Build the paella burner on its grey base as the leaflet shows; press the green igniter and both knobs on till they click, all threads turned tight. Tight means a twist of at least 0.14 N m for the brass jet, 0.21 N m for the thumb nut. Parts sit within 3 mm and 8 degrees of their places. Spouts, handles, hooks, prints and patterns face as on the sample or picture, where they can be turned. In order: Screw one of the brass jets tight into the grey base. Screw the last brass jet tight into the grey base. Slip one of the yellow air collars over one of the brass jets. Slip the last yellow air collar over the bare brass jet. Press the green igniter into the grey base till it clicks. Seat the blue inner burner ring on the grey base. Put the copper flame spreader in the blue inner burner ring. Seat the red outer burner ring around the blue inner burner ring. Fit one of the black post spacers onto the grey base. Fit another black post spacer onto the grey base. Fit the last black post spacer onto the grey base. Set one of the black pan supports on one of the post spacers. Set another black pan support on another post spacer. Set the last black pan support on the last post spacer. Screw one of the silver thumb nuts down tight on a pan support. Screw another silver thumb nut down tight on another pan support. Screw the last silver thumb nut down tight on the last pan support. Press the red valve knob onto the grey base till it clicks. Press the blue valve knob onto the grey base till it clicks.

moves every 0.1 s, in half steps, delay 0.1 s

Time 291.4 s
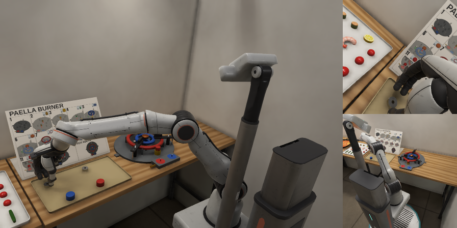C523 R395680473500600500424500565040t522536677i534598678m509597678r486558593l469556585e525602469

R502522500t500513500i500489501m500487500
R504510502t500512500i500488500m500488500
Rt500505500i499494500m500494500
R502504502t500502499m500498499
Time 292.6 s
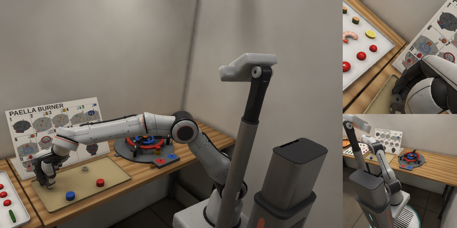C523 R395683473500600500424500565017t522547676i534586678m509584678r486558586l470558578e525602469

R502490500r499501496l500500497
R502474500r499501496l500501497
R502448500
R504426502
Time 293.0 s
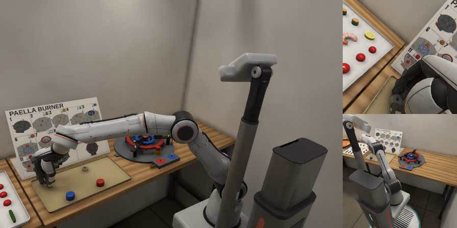C523 R395678473500600500424500565017t522547676i534586678m509584678r486559581l469559574e526601469

R513414509t500519494r500502499l500501499
R524416520
R544436540
R566456558
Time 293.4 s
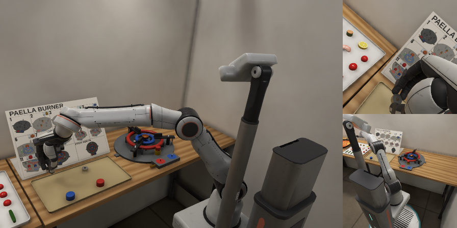C523 R400662478499600500424499565017t522547676i534586678m509584678r486560580l469560573e532596472

R579478569
R583490573
R585500573
R585498575
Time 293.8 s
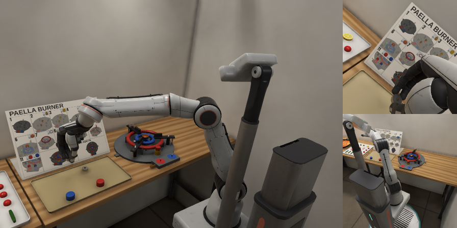C523 R415659491499600500424499565017t522547676i534586678m509584678r486560580l469560573e545588476

R583498573
R583498573500498498500
R583498571
R585498575
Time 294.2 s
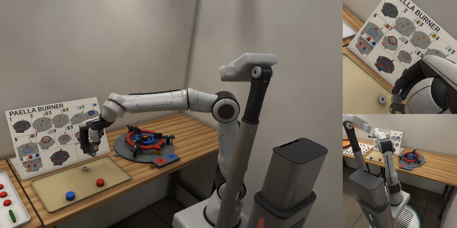C523 R435659508499600499423500564017t522547676i534586678m509584678r486560580l469560573e566580480

R583498575
R581498573
R585498573502500498500
R583498571
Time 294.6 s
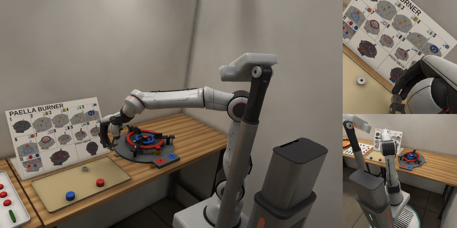C523 R450659522499600499423500564017t522547676i534586678m509584678r486560580l469560573e577579480

R583498573
R583498575
R583496573
R583498573t499519494r500501499
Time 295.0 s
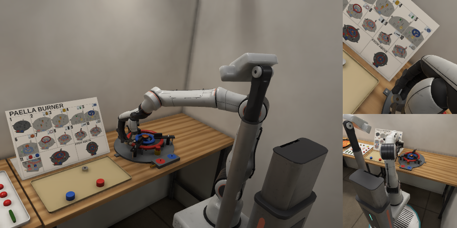C523 R469659538499600500423500564017t522547676i534586678m509584678r486560580l469560573e588578476

R581498573
R581498573
R583498571
R585500573500498498500
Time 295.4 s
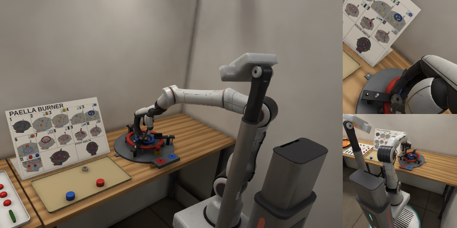C523 R489659556499600500423499564017t521547676i534586678m509585678r486561579l469560573e594579470

R581500573
R581498575
R583498573
R581500571
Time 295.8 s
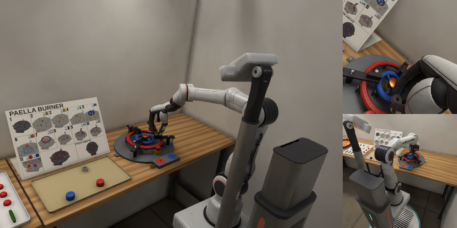C523 R504659569499600499422500563017t521547676i534586678m509585678r486561579l469560573e592579468

R572504564
R559508553
R537516533502500498500
R515522513
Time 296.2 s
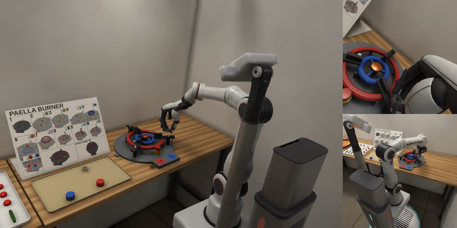C523 R519661583499600499422499563017t521547676i534586678m509585678r486561579l469560573e587578472

R504516502
hold
hold
hold
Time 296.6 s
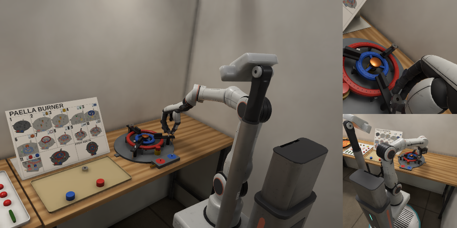C523 R520663583500600500422500563017t521547676i534586678m509585678r486561579l469560573e587578472

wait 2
R500500498
hold
R500498500
R500498500
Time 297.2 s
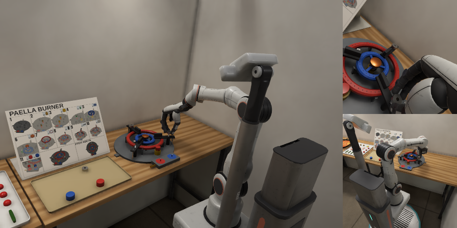C523 R519663583500600500422500563017t521547676i534586678m509585678r486561579l469560573e587578472

hold
hold
R502502500502500502500
R502506500502500504500
R502508498
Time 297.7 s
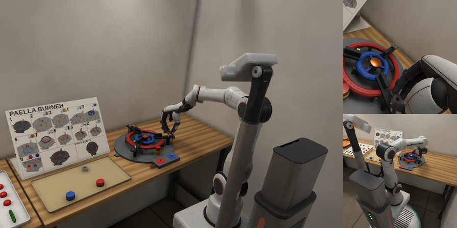C523 R519664583498600501422498563017t521547676i534586678m509585678r486561579l469560573e587578472

R502510498500500502500
R502510500
R502510500
R500508500
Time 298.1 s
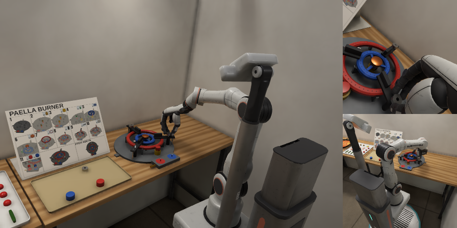C523 R519666583498600501422498563017t521547676i534586678m509585678r486561579l469560573e587578472

R500506500500508500500
R500502500500520500500
R500502500500532500500
R500502500502538500500
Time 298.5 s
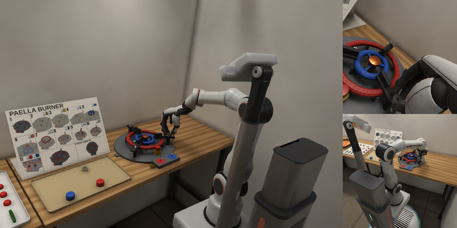C523 R519667583498600501429498570017t520547676i534585678m509585678r486561579l469560573e588578471

R500502500502538500500
R500502500502536500500
R500502500500530500500
R500500500500516498500
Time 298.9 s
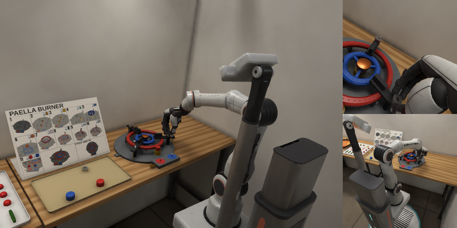C523 R519667583497600502453497588017t520547676i534585678m509585678r486561579l469560573e591579467

Rt502519494
hold
hold
Rt501512497i499494498m500494498
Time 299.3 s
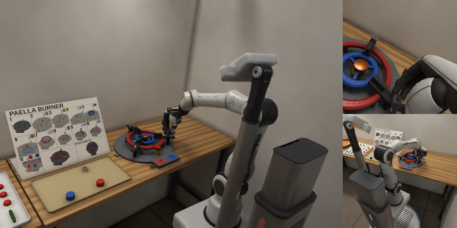C523 R519667583498600502454498589017t520547676i534585678m509585678r486561579l469560573e591579468

R500502500500502500500t500502500i500499500m500499500
R500500500t500499500i500501500m500501500
R498500502t500499500i500502500m500502500
R489498511t500499500i500502500m500502500
R480496520498498498500t500499500i500503500m500503500
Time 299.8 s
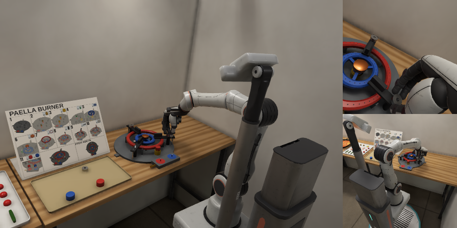C523 R519667583498600502455498589021t520544677i534587678m509586678r486561579l469560573e591579468

R476496518t501500499i500504500m500503500
R473498515t502505498
R476498518t503511497
R482498524t502515497
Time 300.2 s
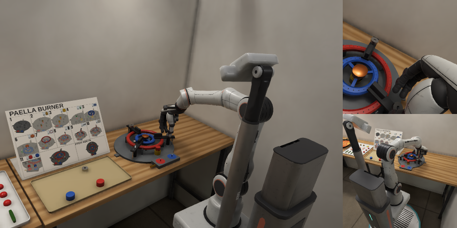C523 R514666586500600500455500589039t521530678i534591678m509590678r486561579l469560573e587578474

R493496531t499517496
R503496534t495516496
R519498530t492510497
R530496521t491505499
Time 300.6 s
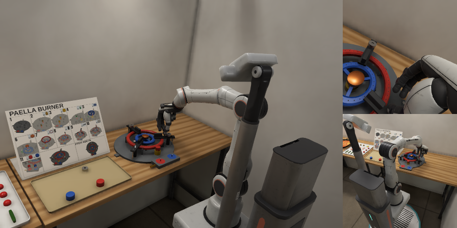C523 R512666592500600500455500589022t524547674i534591678m509590678r486561579l469560573e585578478

R530498503t498496502m500502500r500499502l500500503
R527498489t501493503r500497509l501497507
R522500480t502493502r500498506l502495506
R512500475t502491502l501497506
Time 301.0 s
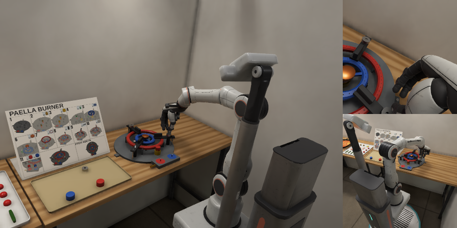C523 R518666593499600501454499589021t519549674i534591678m509591678r486560583l469559576e586578476

R501502470t503490503r500500503
R493502470t505487503
R484502475t508487504l501500502
R476506480t512489503r500499502
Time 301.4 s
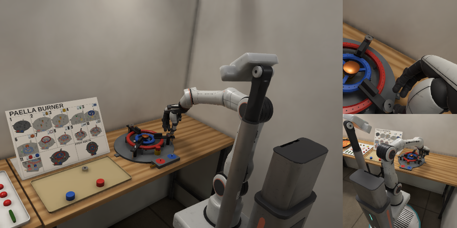C523 R519665588499600502454498589028t513542676i534591678m509592678r486558589l469556582e589578472

R473506490t514496502r500499502
R474504502t512504500
R477500512t506508499
R482500520t502510498
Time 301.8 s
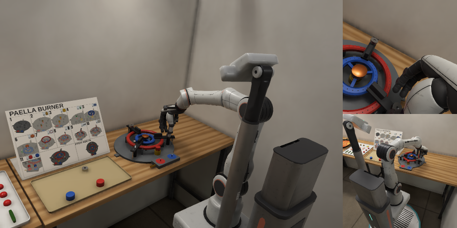C523 R515666586500600501454499589040t526530679i534591678m509592678r486557591l470556583e588578473

R492500527t498509498
R503498530t495508498
R517498527t493506499
R528500518t491503499
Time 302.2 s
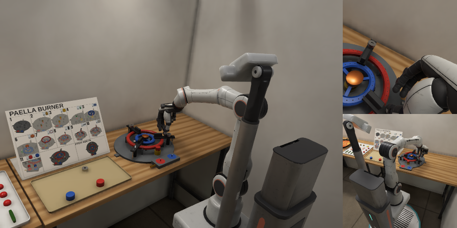C523 R512666591499600500455499589029t530542676i534591678m509592678r486557591l470556583e585578478

R534500503t490500500
R531500489t492497501
R524502478t494494501
R514500473t496490502
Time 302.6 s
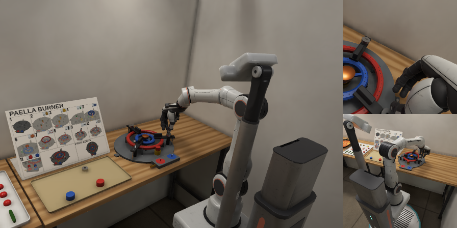C523 R518666593499600501455499589020t521551674i534591678m509592678r486557591l470556583e586578476

R503500472t500489502
R493502472t503488503
R486502475t506489503
R478504480t510492503
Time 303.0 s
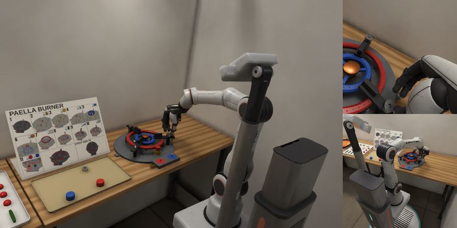C523 R519666588499600501454498589027t512543675i534591678m509592678r486557591l470556583e588578472

R473504490t513498501
R474502502t512505500
R477500514t508509499
R482500522t504512498
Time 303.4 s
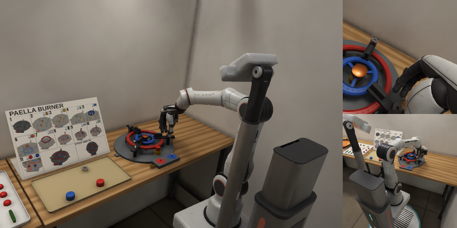C523 R515667586500600501454499589041t523529678i534591678m509592678r486557591l470556583e588578473

R492498527t500513498
R503498530t497513498
R517498527t495509498
R528500520t492505499
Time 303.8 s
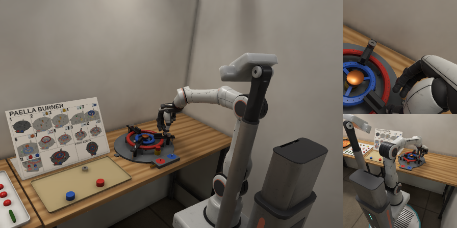C523 R512666592499600500455499589026t529544676i534591678m509592678r486557591l470556583e584578478

R532500503t493500500
R531498489t496497501
R522500478t496494501
R514500473t498489502
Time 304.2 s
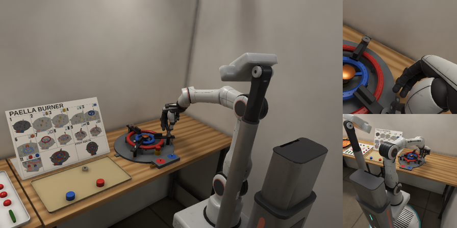C523 R518667593499600501455499589019t522551675i534591678m509592678r486557591l470556583e586578476

R501500470t500488502
R493500470t503486503
R493502470t506487503
R495504472t510490503
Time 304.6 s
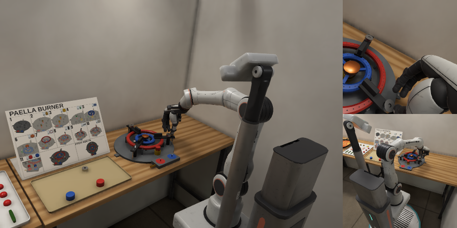C523 R520666588499600501454498589026t513544675i534591678m509592678r486557591l470556583e588578472

R496504482t510496501
Rt505501500
Rt500505499r500500502l500500501
R500498500t498506499
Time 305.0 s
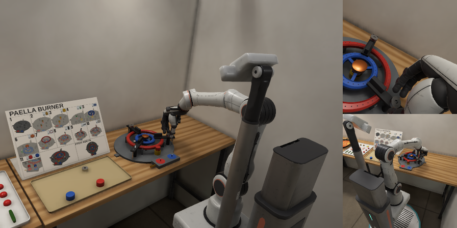C523 R519667584499600501454499589035t523535677i534591678m509592678r486557591l470556583e590579470

Rr500500502l500500501
R492498503t499503500
R484498505t499503500
R477500508t500505499
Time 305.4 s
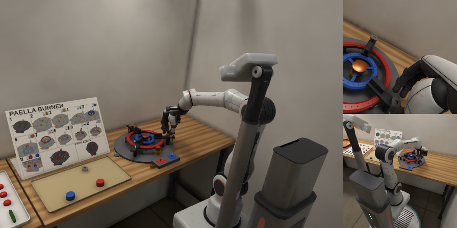C523 R518667584499600501454499589034t520537677i534591678m509592678r486557593l470556584e589579471

R473500511t501508499
R473500517500500500500t502511498
R480500526t500514498
R491498535t498514497
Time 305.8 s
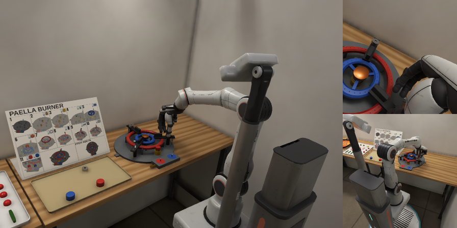C523 R513667586500600500455500589036t523534678i534591678m509592678r486557593l470556584e587578474

R503498536t496511497
R519498530t495505498
R532500521t498498500
R537498505t500494502
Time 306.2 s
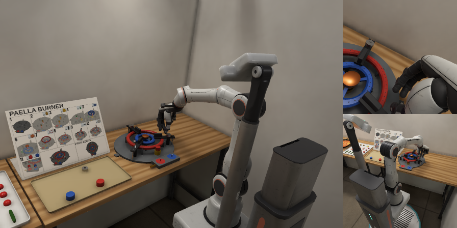C523 R514667594500600500455500589021t521549675i534591678m509592678r486557593l470556584e584578479

R533498487t500493502r500500501
R526498476l501500501
R513502469t501494501
R501502466t502492502
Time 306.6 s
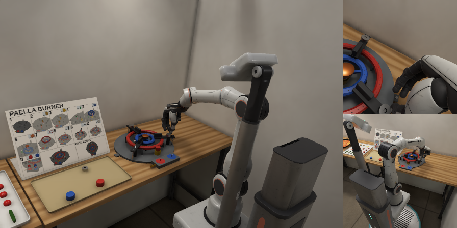C523 R520666592499600501454499589023t520547675i534591678m509592678r486557594l470556584e586578475

R491502469t504491502
R480502474t507491502
R472504482t509495501
R469502493t511500501
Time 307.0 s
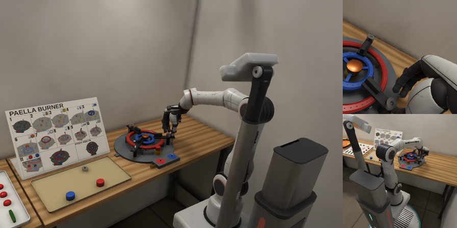C523 R519666586500600501454499589033t515537677i534591678m509592678r486557594l470556585e589579471

R470500503t509506500
R473498515t505508499
R480500524t501509498
R489500531t498509498
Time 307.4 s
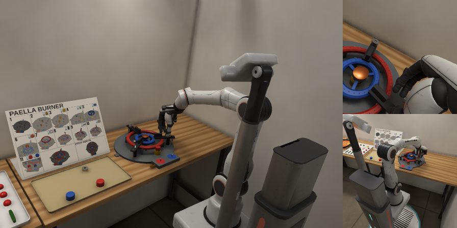C523 R512667587500600500454500589034t528536678i534591678m509592678r486557594l470556585e586578476

R501500534t496505499
R521498534t495503500
R539498527t496500500
R548498502t497498500
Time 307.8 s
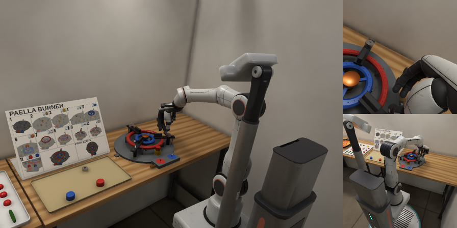C523 R513667594500600500454500589027t524544676i534591678m509592678r486557594l470556585e584578480

R550500475
R530498453
R509498445500498500500
R496500458500484500500t500496501
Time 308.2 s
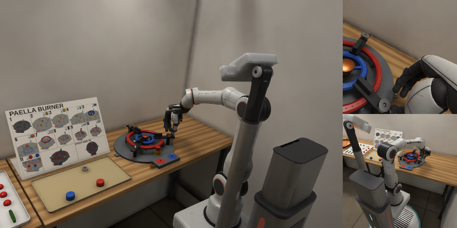C523 R522667590499600501455499589026t521545676i534591678m509592678r486557594l470556585e588578473

R494500480502470500500
R493500495502464500500
R493500495502464502500
R493500495500462504500
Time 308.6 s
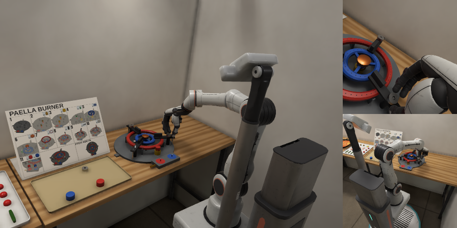C523 R521667584499600502439498579029t521541676i534591678m509592678r486557594l470556585e589579469

R495498494500466504500
R496498498500478504500
hold
hold
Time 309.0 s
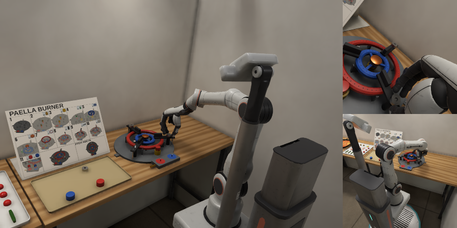C523 R520667583497600503422495563029t521541676i534591678m509592678r486557594l470556585e588578471

hold
R502502500500502500500t500505500i500495500m500495500
R502504500
R502504498500502500500t500505500i500495500m500495500
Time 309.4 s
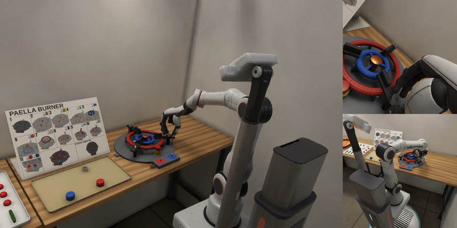C523 R520667583496600503423495563025t521543677i534589678m509589678r486557594l470556585e587578472

Rt500499500i500495500m500495500
R500500500i499500500m500495500
Rm500494500
Rt501510498i499495498m500497498r499500499l500500499
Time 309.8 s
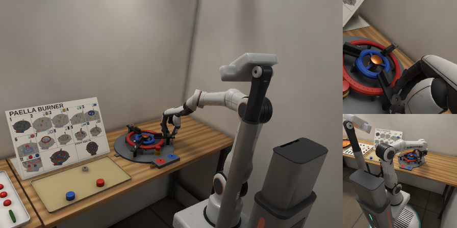C523 R520668583496600503423495564021t521543677i533587678m509583679r486557594l470556585e587578471

Rt503525493i498486496m499490495r499500496l500500497
Rt504538486i497480493m499484491l501500496
R500498500500504500500m499483491r500500496l501501496
R500498500500514500500t505541483i496479492m499482491r500500496l501501496
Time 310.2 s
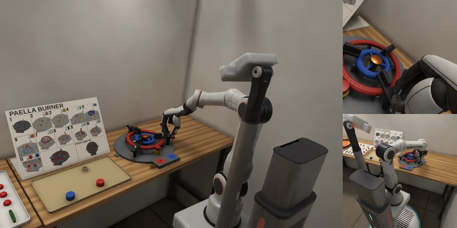C523 R520668583496600503424495565017t521546677i534585678m509582677r486557590l470556581e587578471

R500498498500524500500t505543482i496478492m498481491r500501496
R502500498500532500500r500501496l500501497
R502500498502536500500t507542482m499481490r500501496l500501497
R500500498502536498500t509541482i496478491m501485491r500501496l500501497
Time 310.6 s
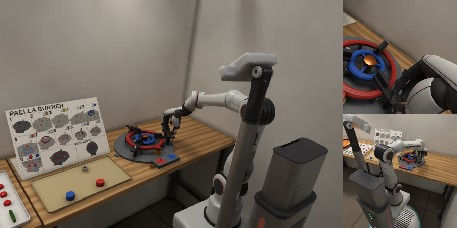C523 R520668583496600503440495580012t516549675i534585678m507579676r486558585l470558577e590579468

R498500500502534498500
R498500500500524500500t513539483i495477490m500485492r500501497l500501497
hold
Rt515538484r499502498l500501498
